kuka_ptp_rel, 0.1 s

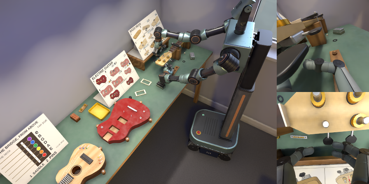R joints 58 -9 39 -6 -99 -66, 667 -147 140, -2 -2 -100, 29 96 -3, 42, tips 0 -30 130, 12 29 131, -12 29 131. L joints 33 -12 32 71 -78 -44, 527 -117 53, -6 -98 -21, -92 13 -37, 55, tips 0 -28 107, 12 -99 131, -12 -100 131. Torso joints 755. Base. Camera 140 1462 1497, 29 -60 -74, -93 -37 -6

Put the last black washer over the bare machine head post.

R: PTP_REL {A1 -2.85, A2 -0.30, A3 5.97, A4 0.51, A5 -0.62, A6 1.28}
R: GRIP(41.8)
L: GRIP(59.5)
L: SET_index({index_x 0.0, index_y 2.1, index_z 1.8})
